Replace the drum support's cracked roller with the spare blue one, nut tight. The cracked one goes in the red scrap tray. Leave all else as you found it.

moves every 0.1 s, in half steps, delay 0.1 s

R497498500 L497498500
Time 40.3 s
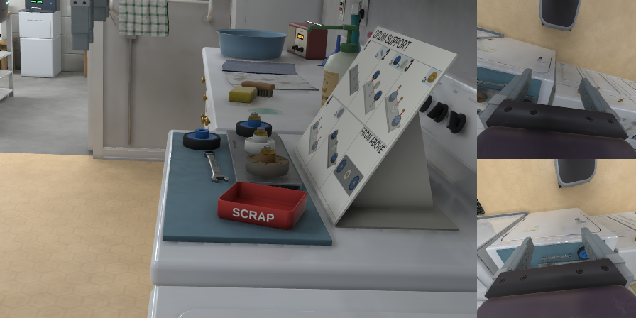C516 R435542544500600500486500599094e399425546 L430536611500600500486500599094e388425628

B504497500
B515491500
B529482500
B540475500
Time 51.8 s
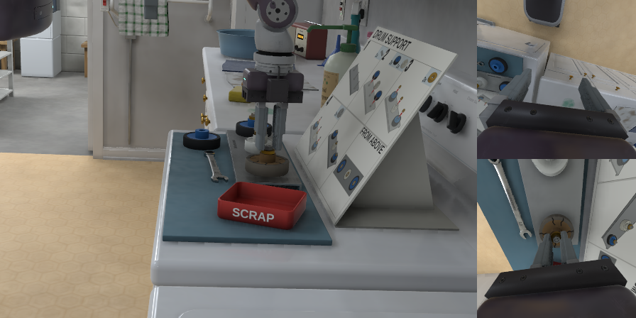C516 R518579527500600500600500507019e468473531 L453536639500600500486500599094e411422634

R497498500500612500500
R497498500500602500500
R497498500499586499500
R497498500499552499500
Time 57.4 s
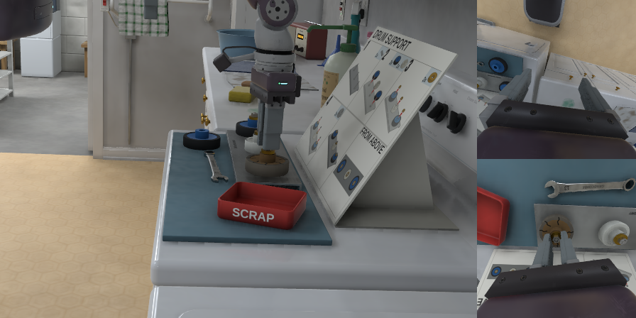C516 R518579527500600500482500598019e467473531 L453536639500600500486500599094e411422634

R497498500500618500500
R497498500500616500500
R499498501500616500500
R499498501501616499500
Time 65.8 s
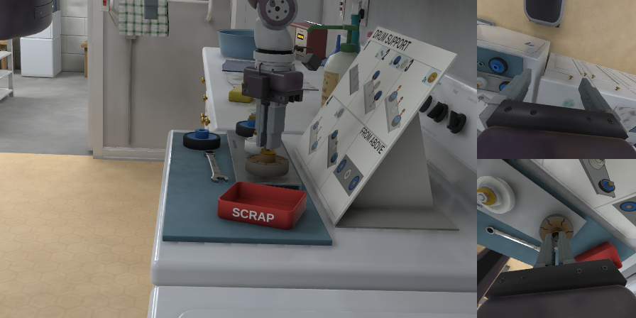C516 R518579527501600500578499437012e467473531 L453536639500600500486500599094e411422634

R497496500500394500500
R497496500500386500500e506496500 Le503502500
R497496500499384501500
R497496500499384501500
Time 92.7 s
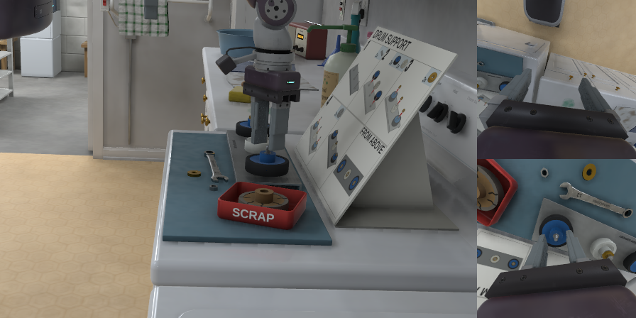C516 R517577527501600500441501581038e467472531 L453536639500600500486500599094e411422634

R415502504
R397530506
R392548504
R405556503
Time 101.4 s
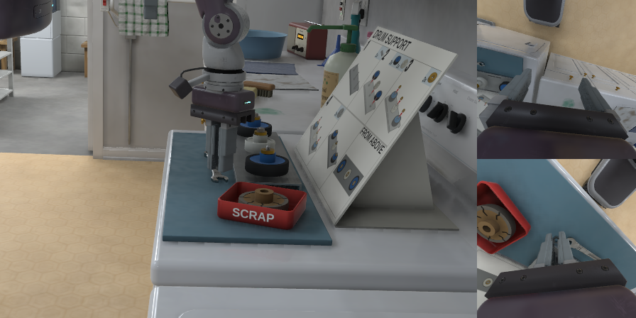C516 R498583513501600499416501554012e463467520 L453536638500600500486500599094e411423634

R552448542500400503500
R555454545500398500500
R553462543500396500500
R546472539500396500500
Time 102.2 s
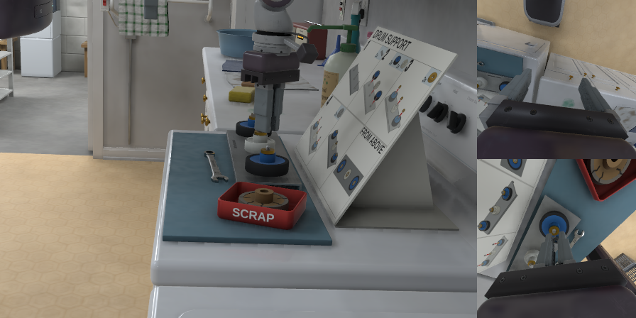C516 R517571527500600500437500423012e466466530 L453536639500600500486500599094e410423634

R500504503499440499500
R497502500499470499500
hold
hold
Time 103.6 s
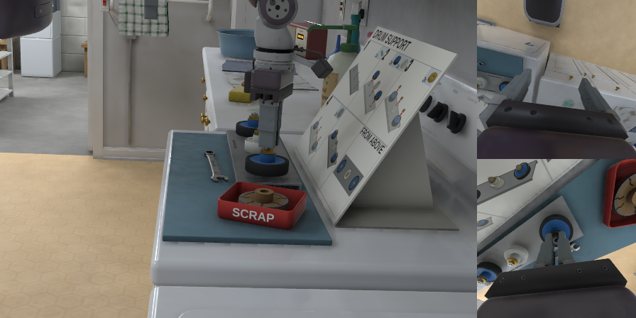C516 R518578527501600500467500405012e467472531 L453536639500600500486500599094e410423634

R499502501500540500500
R499500501501580499500
R499500501501604499500
R499500501500614500500
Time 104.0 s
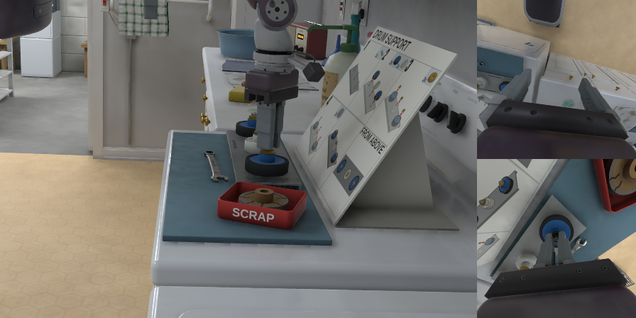C516 R518579527501600500435500424012e468473531 L453536639500600500486500599094e410423634

R499500501500616500500
R499500501501616499500
R500500500501616499500
R500500500501616499500
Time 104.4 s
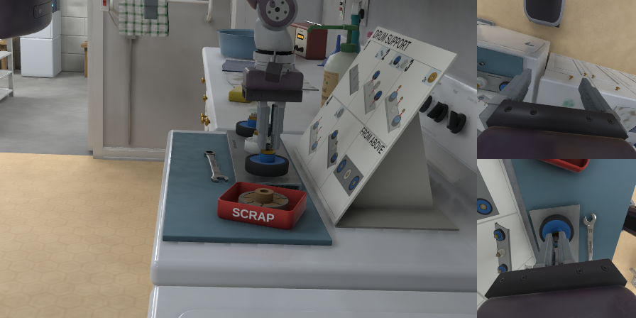C516 R518579527500600500400500497012e468473531 L453536639500600500486500599094e411423634

R500500500501616499500
R500500500501616499500
R500500500501616499500
R500500500501616499500
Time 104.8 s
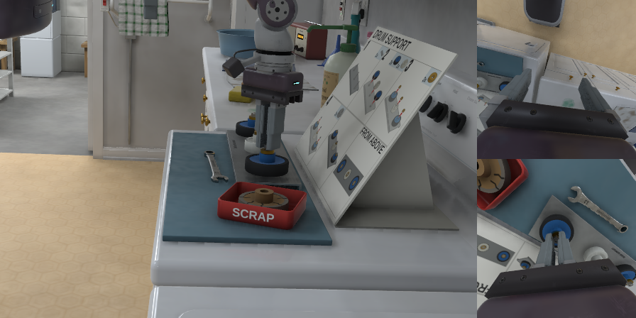C516 R518579527500600500431500572012e467473530 L453536639500600500486500599094e411423634

R500500500501616499500
R500500500501616499500
R500500500500616500500
R500498500500616500500
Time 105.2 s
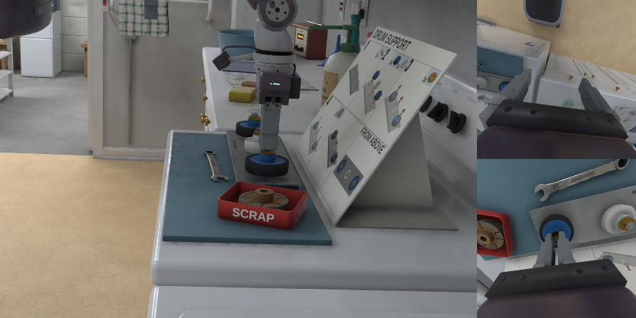C516 R518579527500600500507500600012e467473530 L453536639500600500486500599094e411423634

R500498500500616497500
R500498500500616497500
R500498500500616497500
R500498500501616499500
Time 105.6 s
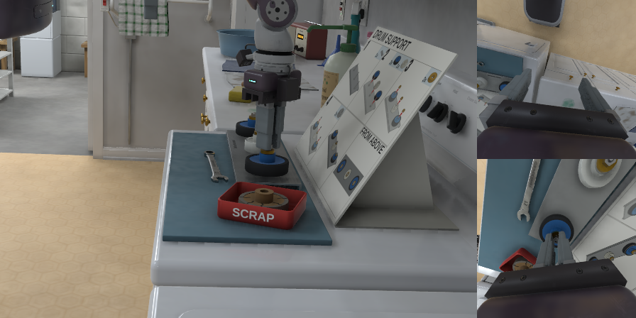C516 R518579527500600500579500562012e467473531 L453536639500600500486500599094e411423634

R500498500501616499500
R500498500501616499500
R500498500500618497500
R499498499499616499500
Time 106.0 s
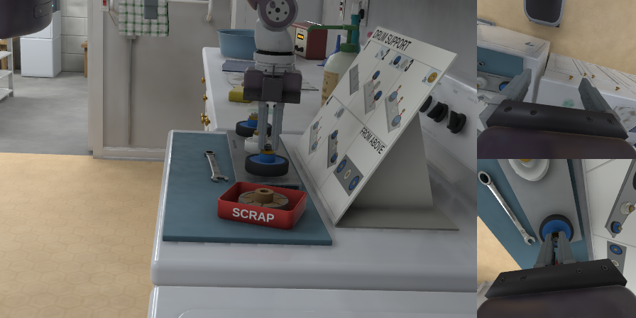C516 R518579527500600500598500483012e467473530 L453536639500600500486500599094e411423634

R499498499500616500500
R499498499501614499500
R499496499500610497500
R499496499500600500500
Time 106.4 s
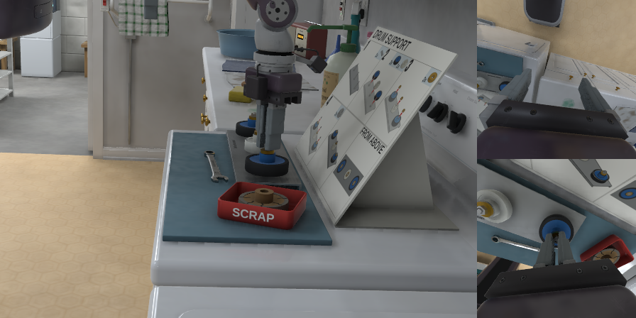C516 R518579527500600500554500416012e467473530 L453536639500600500486500599094e411423634

R499496499500562500500
R499496499499526499500
hold
hold
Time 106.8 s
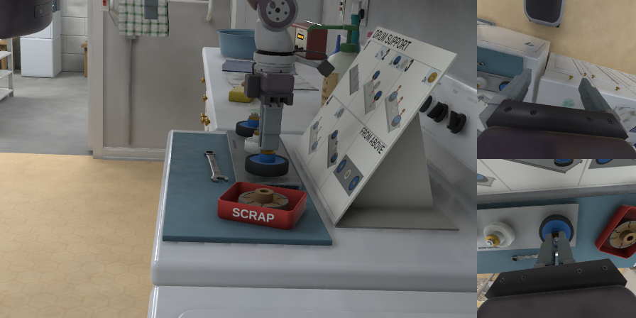C516 R518579527500600500518500402012e467473530 L453536639500600500486500599094e410423634

R500496500500496500510
R499496499500486500507
R499496499499460499500
R497500500500432500500
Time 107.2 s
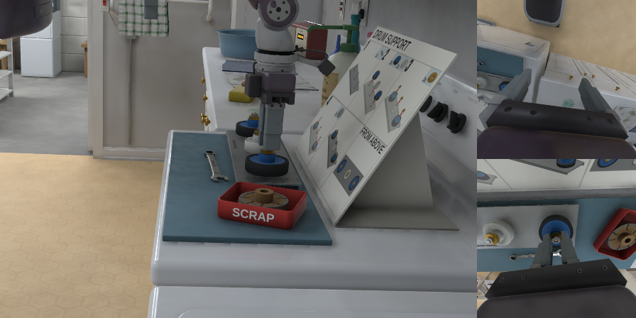C516 R518579527500600500525500403019e467473530 L453536639500600500486500599094e410423634

R497500503500406500500
R497498503500392500500
R499496501500384500500
R497498500500384500500
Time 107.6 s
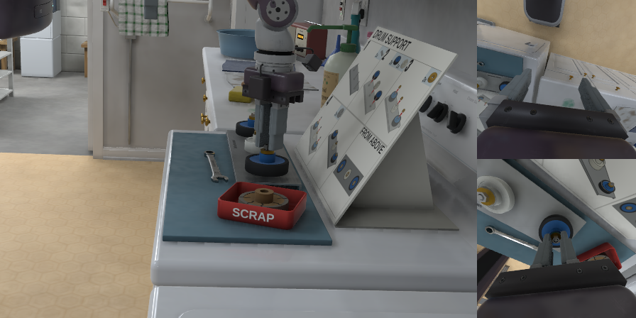C516 R518579527500600500581500441019e467473531 L453536639500600500486500599094e410423634

R497498500500384500500
R497498500500382500500
R497498500500384500500
R497498500500384500500
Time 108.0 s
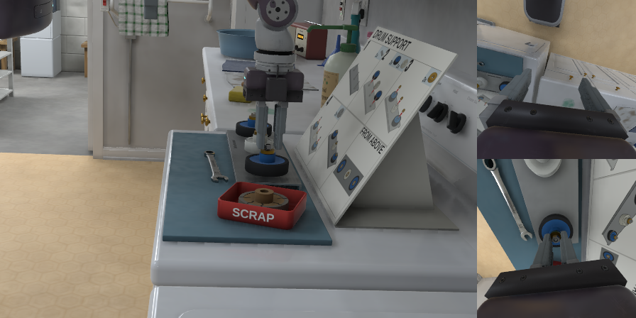C516 R518579527500600500598500521019e467473530 L453536639500600500486500599094e410423634

R497498500499384501500
R497498500497384500500
R499498501500384500500e506496500 Le503502500
R499498501500384500500
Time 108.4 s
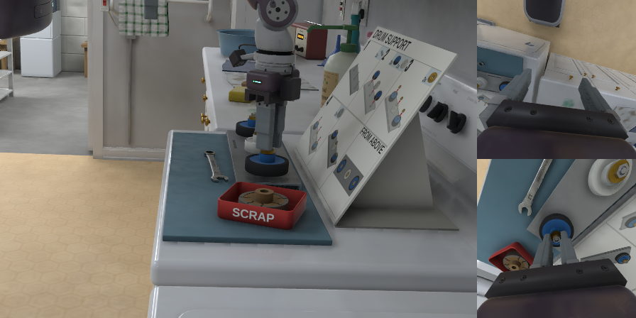C516 R518579527501600500550500587019e467473531 L453536639500600500486500599094e410423634

R497498500500384500500
R497498500500384500500
R497496500500384500500
R497496500497384500500
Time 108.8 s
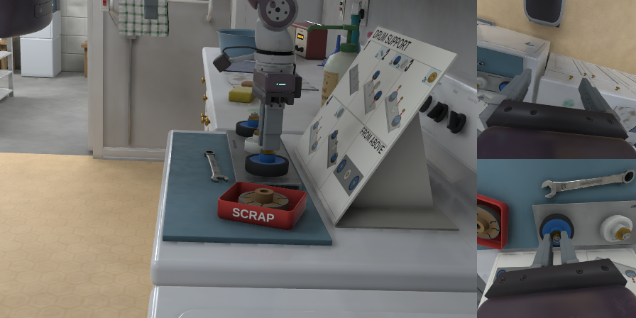C516 R518579527500600500469500595019e468472530 L453536639500600500486500599094e410423634

R497498500497384500500
R499498501500384500500
R499498501500384500500
R497498500500384500500
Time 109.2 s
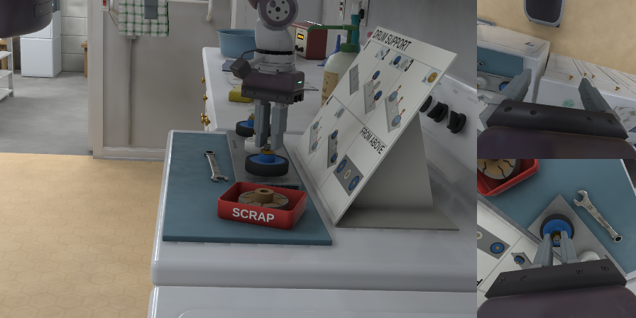C516 R518579527500600500409500541019e468472530 L453536639500600500486500599094e410423634

R496498501499384501500
R497498500500388500500
R497498500500396500500
R497498500499414499500
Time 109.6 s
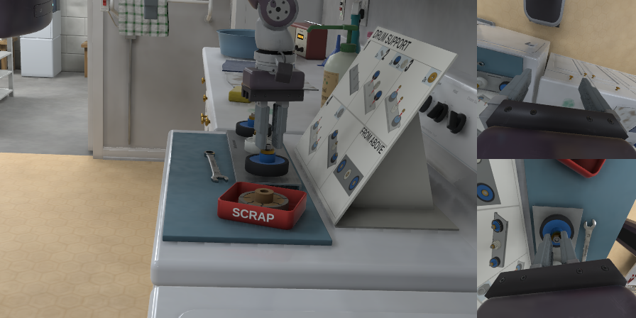C516 R518579527500600500408500462019e468473530 L453536639500600500486500599094e410423634

R499498501499448499500
R499498501500480500500
hold
R497496500500500500500
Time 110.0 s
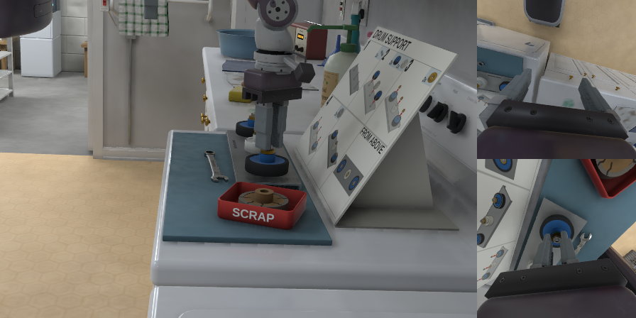C516 R518579527500600500424500434019e468473531 L453536639500600500486500599094e410423634

R497498500500500500481
R497498500500504500500
R499498501500512500500
R499498501500538500500
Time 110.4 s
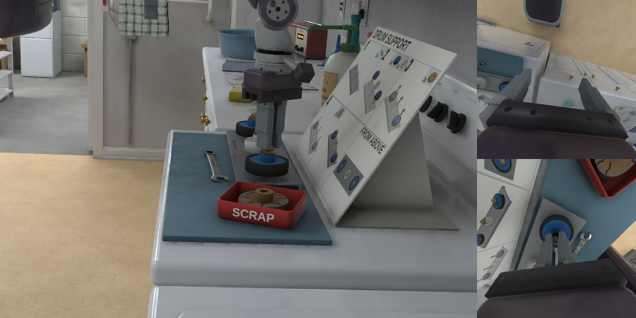C516 R518579527500600500423500436012e468472530 L453536639500600500486500599094e410423634

R499498501501568499500
R499498501501596499500
R499498501500608500500
R499498501500616500500
